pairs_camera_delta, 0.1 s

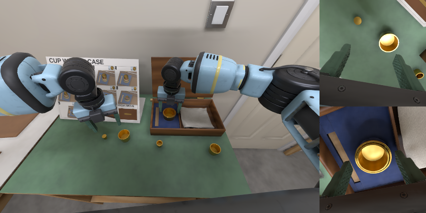R 48 15 553, 0 68 73, 99 8 -7, 74. L -197 70 428, -1 69 73, 93 -25 25, 74. Base. Camera 483, 0 -69 -73

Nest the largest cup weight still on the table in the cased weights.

R: position x=+12 y=-15 z=-26 rotation rx=+0.0 ry=+0.3 rz=+0.4 | L: position x=+29 y=+9 z=+26 rotation rx=+0.0 ry=+3.1 rz=+3.3 | base forward=+0 left=+0 turn_left=+0.0
